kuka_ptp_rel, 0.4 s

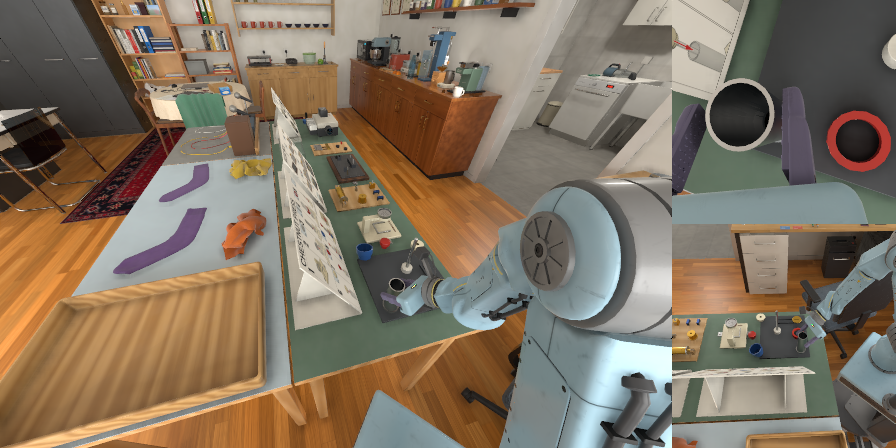R joints -45 21 -27 143 98 60 11, 396 254 902, 27 75 -61, 94 -35 -1, 58. Torso joints 430. Base. Camera 12 228 1425, 64 39 -67, 52 -86 0

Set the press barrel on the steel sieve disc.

PTP_REL {A1 -0.17, A2 0.30, A3 0.12, A4 -0.02, A5 0.48, A6 0.08, A7 -0.29}
